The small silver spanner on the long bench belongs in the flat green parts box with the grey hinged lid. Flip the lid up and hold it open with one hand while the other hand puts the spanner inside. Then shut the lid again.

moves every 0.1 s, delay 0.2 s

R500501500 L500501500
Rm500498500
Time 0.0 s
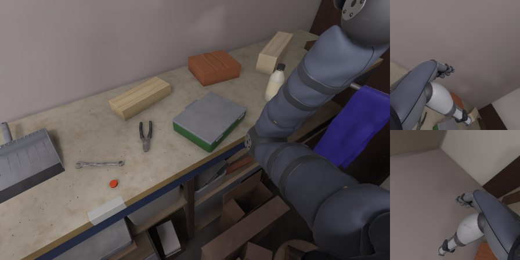C546 R547500359446488583583476550096t515488623i521606624m504606625r487607622l472604602e545592326 L418537313575493565566505425096t515512623i521394624m504394625r487393622l472396602e383606214

Ri498500500m500481499r500489501l500498501
Ri496500500m500456485r500458494l502476507
Ri495500500m502445462r502437467l506446496
Rm502460457r503451448l507440468
Ri498500500m502484470l505463455
Rl501490466
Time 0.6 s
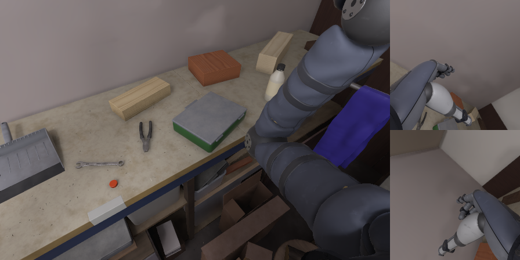C546 R547500359446488584583476550073t515488623i516604624m505547590r489542590l477549597e545592326 L418537313575493565566505425096t515512623i521394624m504394625r487393622l472396602e383606214

Rm500499494l500500486
Rm500500495r500500495l500501494
Lm500502500
Li498500500m500519499r500511501l500502501
Li496500500m500544485r500542494l502524507
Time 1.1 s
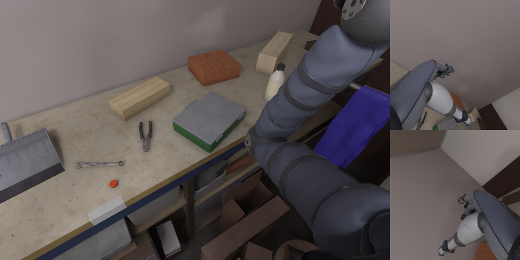C546 R547500359446488584583476550072t515488623i515606624m506544574r490540567l479539560e545592326 L418537313575493565566505425096t515512623i521394624m504394625r487393622l472396602e383606214

Li495500500m502554462r502563467l506554496
Lm502540457r503550448l507560468
Li498500500m502516470l505537455
Ll501510466
Lm500501494l500500486
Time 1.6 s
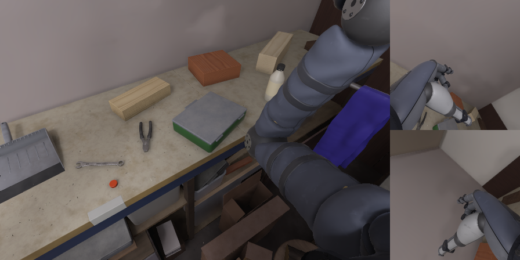C546 R547500359446488584583476550072t515488623i515606624m506544574r490540566l479539560e545592326 L418537313575493565566505425071t515512623i516396624m506456581r490461574l479462576e383606214

Lm500500496r500499495l500499494
R497506502498501499500e506498502 Lm500500497
R493514507495502497500e510502500 Lr500500498
R488524512491503495500e507506498 Lr500500499
R484532517488503493500
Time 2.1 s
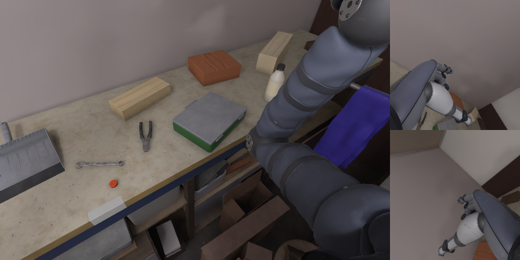C546 R545503361447492585583476550072t515488623i515606624m506544574r490540566l479539560e547594325 L418537313575493565566505425072t515512623i515394624m506456575r490460567l479461560e383606214

R480538519486504491500
R478541519485505490500
R478543518485505490500
R478544517485505490500e503508494
R478545517485505491500e507506496
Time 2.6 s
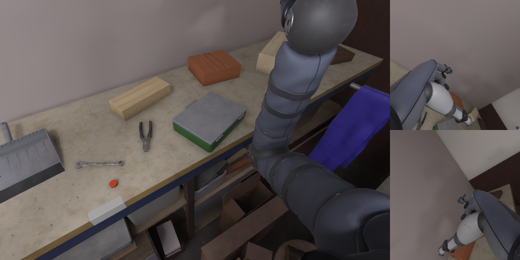C546 R535524370455522587583475549072t515488623i515606624m506544574r490540566l479539560e547601320 L418537313575493565566505425072t515512623i515394624m506456575r490460566l479461560e383606214

R479545517485505491500e503504497
R479546517484505490500e496504497
R478546516484505490500e492503497
R477546516485504490500e491503497
R477546516485504491500e489502497
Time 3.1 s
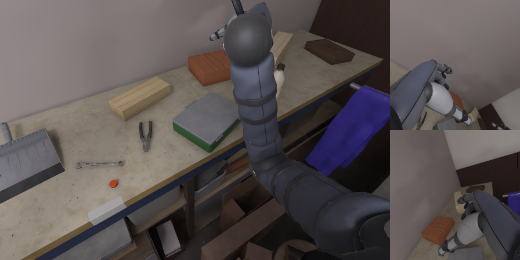C546 R524549379471553580584474548072t515488623i515606624m506544574r490540566l479539560e548606317 L418537313575493565566505425072t515512623i515394624m506456575r490460566l479461560e383606214

R478547516485505491500e488500498
R478547516485505490500
R478547516485505490500
R477547516485505491500
R477547517485505491500
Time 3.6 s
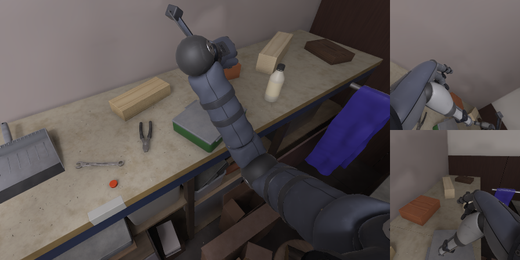C546 R513575387489576564583472548072t515488623i515606624m506544574r490540566l479539560e541608315 L418537313575493565566505425072t515512623i515394624m506456575r490460566l479461560e383606214

R478547517486504491500
R478547517486504490500e479487504
R478548517486505490500e476482506
R478546517486505491500e476476509
R478543516487504492500e478469512
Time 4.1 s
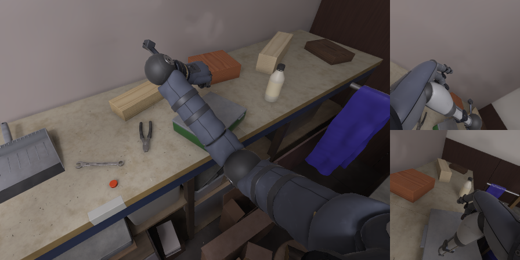C546 R502601396510591541582470548072t515488623i515606624m506544574r490540566l479539560e529603315 L418537313575493566566505425072t515512623i515394624m506456575r490460566l479461560e383606214

R482537514489503493500e478465512
R487530511491503495500e477465508
R492521508494502497500e480471505
R497511504497501498500
hold
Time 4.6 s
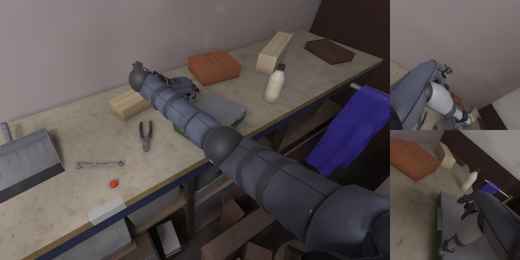C546 R494618402523595522582469548072t515488623i515606624m506544574r490540566l479539560e517587319 L418537313575493566566505425072t515512623i515394624m506456575r490460566l479461560e383606214

R500501500
hold
R500505499
R500513498e503502501
R500520497e504503501
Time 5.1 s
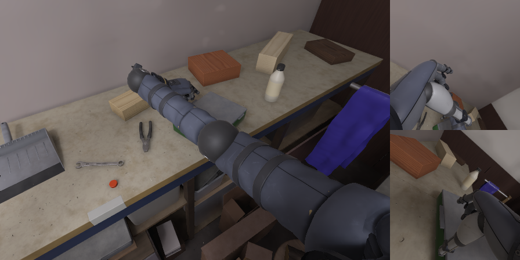C546 R493620402523595522582469549072t515488623i515606624m506544574r490540566l479539560e516586319 L418537313575493565566505425072t515512623i515394624m506456575r490460566l479461560e383606214

R501523497e504503501
R502522497e504505500
R502519498e505503501
R502515498e505502502
R502512499e504501501
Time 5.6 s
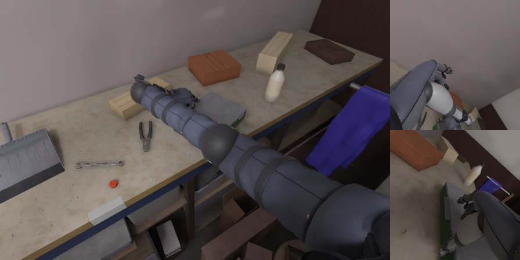C546 R494630400524595522582469548072t515488623i515606624m506544574r490540566l479539560e518588319 L418537313575493565566505425072t515512623i515394624m506456575r490460566l479461560e383606214

R501509499e503501501
hold
R502506501499501501500
Ri499496502
Ri499495502
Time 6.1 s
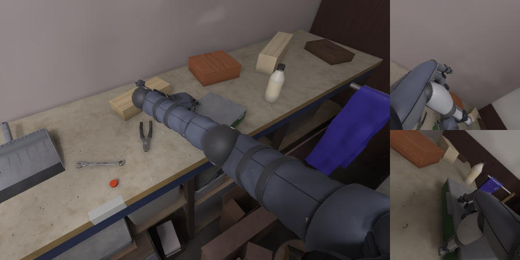C546 R494632400524594523581468548074t515488623i516609623m506544574r490540566l479539560e519588320 L418537313575493565566505425072t515512623i515394624m506456575r490460566l479461560e383606214

R502506499499499501500i499494502
R502507496498496501500
R502507493498494501500i499494502
R501507491498493501500i498492503
R500507490498491501500i498491503
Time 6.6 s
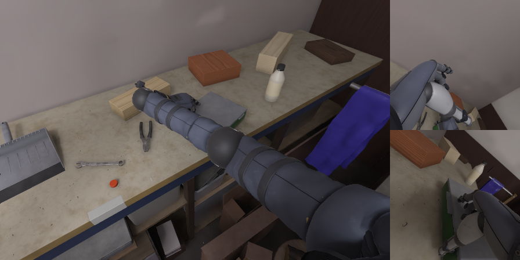C546 R494632399523594524579467552074t516488623i516610622m506544574r490540566l479539560e524592320 L418537313575493565566505425072t515512623i515394624m506456575r490460566l479461560e383606214

R499507489498490501500i499489504
R499507489498489501500t498500500i501489504
R499507488497487500500t497500500i502488505
R499508487497486500500i503487505
R499508486498485500500t495500500
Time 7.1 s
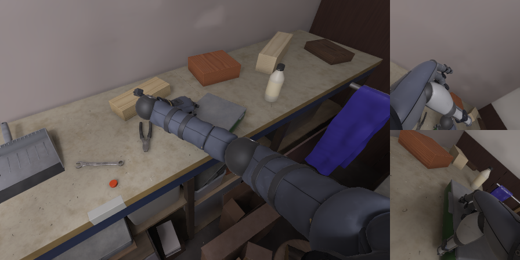C546 R494632394519594527568467566074t518488623i512610622m506544574r490540566l479539560e535600319 L418537313575493565566505425072t515512623i515394624m506456575r490460566l479461560e383606214

R500508486497484500500i504486505
R501508485497484500500i504486505
R502508485497483500500t495500500i505485505
R502508484497482500500t494501500i505485505
R503508484497481500500t494501500i505484505
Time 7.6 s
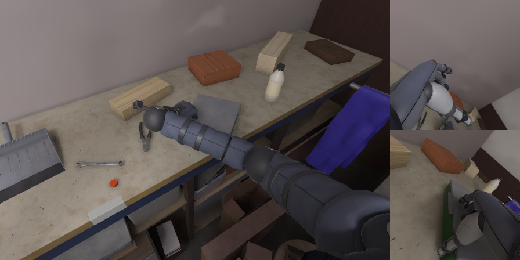C546 R494632386514594531548467581074t517487623i513608622m506544574r490540566l479539560e548606318 L418537313575493565566505425072t515512623i515394624m506456575r490460566l479461560e383606214

R504508484497481500500t494502500
R506508485497481499500i504483505
R507508485497480499500i504482505
R508508485496480499500t494503500
R509508485496480499500i504482505
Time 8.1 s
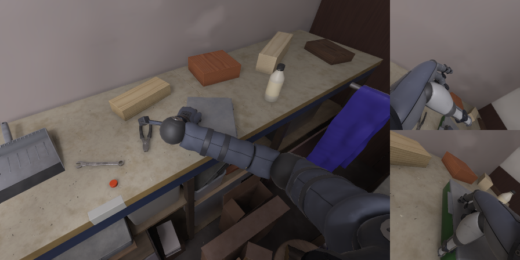C546 R496632379505594534520466592075t516486622i515608623m506544574r490540566l479539560e565609315 L418537313575493565566505425072t515512623i515394624m506456575r490460566l479461560e383606214

R509508486497479498500t492504501
R510508487497479498500t494503501i504481506
R511508488497480498500t492504501i504480506
R512508489497480498500
R513508489497479498500
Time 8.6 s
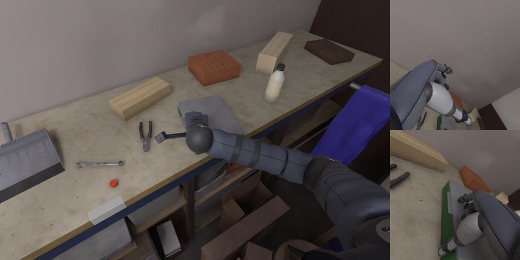C546 R500632372496594534487466593074t515487623i516607623m506544574r490540566l479539560e584606311 L418537313575493565566505425072t515512623i515394624m506456575r490460566l479461560e383606214

R514508490497479498500 L500502501
R514508492497480498500t494505501i503481505
R513508493497481497500
R513508493497481497500t494506501
R513509494497481497500t494507502
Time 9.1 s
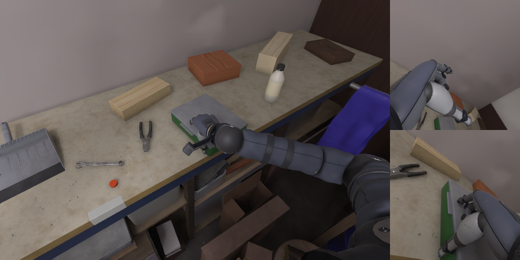C546 R506632368487594532457466584074t515486622i515605624m506544574r490540566l479539560e601597306 L418537313575493565566505425072t515512623i515394624m506456575r490460566l479461560e383606214

R514509496498481497500
R514509497498482497500
R514509498498483496500t493507501i503483504
R513508499498483496500t493508501i503484504
R513508500498484497500
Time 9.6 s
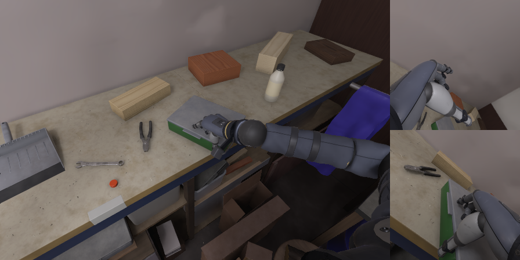C546 R512632365479594527433466566073t516487623i515604624m506544574r490540566l479539560e611586304 L418537313575493565566505425072t515512623i515394624m506456575r490460566l479461560e383606214

R513509501499485497500t493507502
R512509501499486496500i503487504
R511509501499487496500
R510509502499487497500t493508501i503488503
R509508502500488497500t493507501
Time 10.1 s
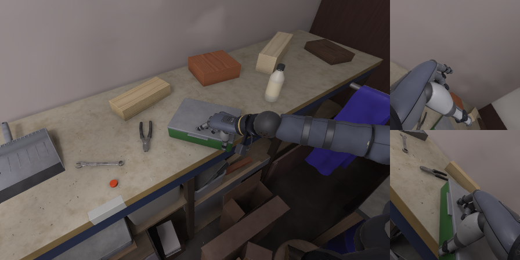C546 R518632366474594522419467548071t515488623i515604624m506544574r490540566l479539560e615575304 L418537313575493565566505425072t515512623i515394624m506456575r490460566l479461560e383606214

R507507502500490497500
R506507502500491497500t495505501
R505507502500492497500
Rt495504500
R501507499499497498500t495504500
